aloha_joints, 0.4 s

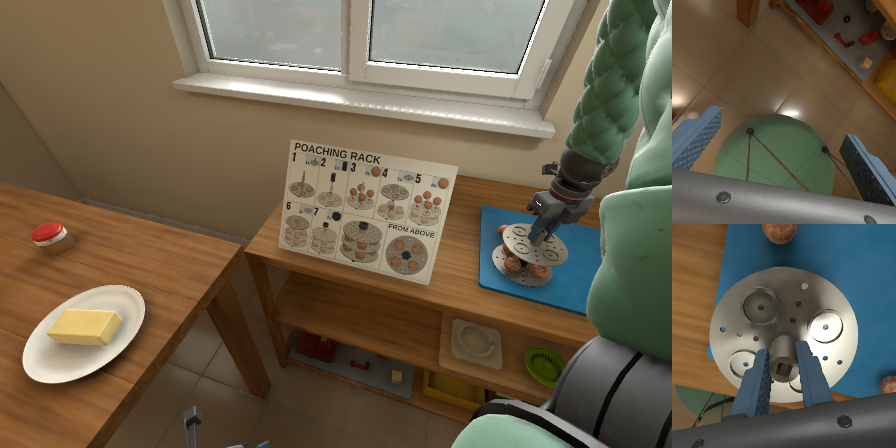R joints 143 23 132 123 42 20 -78, 413 -687 927, 0 0 -100, -22 -98 0, 23. L joints -33 5 -17 143 5 -90 4, 332 95 692, 27 -25 -93, -26 -95 18, 110. Torso joints 673. Base. Camera 132 -36 1439, 68 -29 -68, -39 -92 0
[-0.572, 0.088, -0.297, 2.493, 0.080, -1.572, 0.061, 1.00, 2.494, 0.406, 2.311, 2.148, 0.737, 0.356, -1.359, 0.21, 0.673, 0.000, 0.000, 0.000]

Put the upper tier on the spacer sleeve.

[-0.572, 0.088, -0.297, 2.493, 0.080, -1.571, 0.061, 1.00, 2.475, 0.453, 2.343, 2.140, 0.742, 0.307, -1.369, 0.01, 0.674, 0.000, 0.000, 0.000]
